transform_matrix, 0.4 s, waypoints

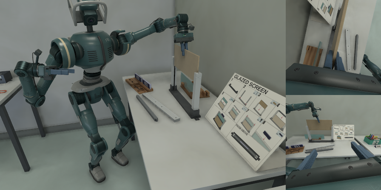R 302 -291 336, 60 79 -14, 79 -55 25, 110. L 523 349 333, 30 -19 -94, -53 -85 1, 8. Base. Camera 1193 -617 608, -67 60 -43, 68 73 -5
right matrix: -0.117 0.794 0.596 0.302 0.262 -0.555 0.790 -0.291 0.958 0.249 -0.143 0.336; gripper: 0.110
left matrix: 0.792 -0.534 0.296 0.523 -0.497 -0.846 -0.195 0.349 0.354 0.008 -0.935 0.333; gripper: 0.008
base: 0.000 0.000 0.000

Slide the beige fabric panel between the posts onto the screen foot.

right matrix: -0.117 0.794 0.596 0.301 0.262 -0.555 0.790 -0.291 0.958 0.249 -0.143 0.336
left matrix: 0.792 -0.534 0.296 0.523 -0.497 -0.846 -0.195 0.349 0.355 0.007 -0.935 0.189; gripper: 0.000
